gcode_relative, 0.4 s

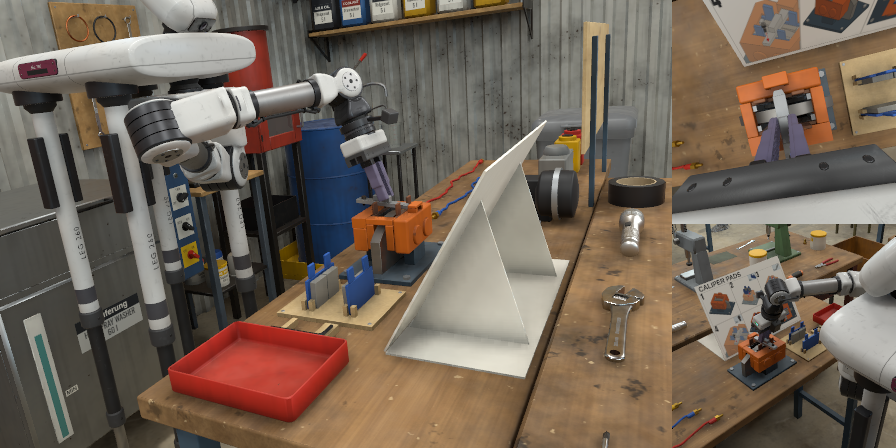R 649 2 146, 34 -1 -94, -1 -100 1, 13. Base. Camera 1107 -962 400, -49 82 -28, 87 48 -11

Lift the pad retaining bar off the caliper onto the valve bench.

G91 G1 X0.5 Y41.7 Z48.4 A0.2 B-1.2 C0.0 S0.0
